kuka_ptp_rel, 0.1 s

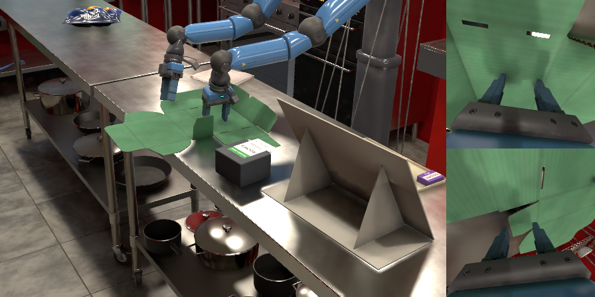R joints 4 36 54 20 -71 -5, 719 -189 1007, 36 30 -88, -2 95 31, 49. L joints -13 44 40 14 -82 -85, 646 25 988, -2 -25 -97, 99 -11 0, 60. Torso joints 845. Base. Camera 1587 1640 1801, -46 -77 -44, -86 52 0

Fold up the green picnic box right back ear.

R: PTP_REL {A1 0.01, A2 -0.18, A3 1.46, A4 2.99, A5 -1.16, A6 0.39}
L: PTP_REL {A1 0.02, A2 0.20, A3 -0.45, A4 0.02, A5 0.21, A6 -0.08}
L: GRIP(61.0)
SET_base({forward 0.0, left 0.0, turn_left -0.06})
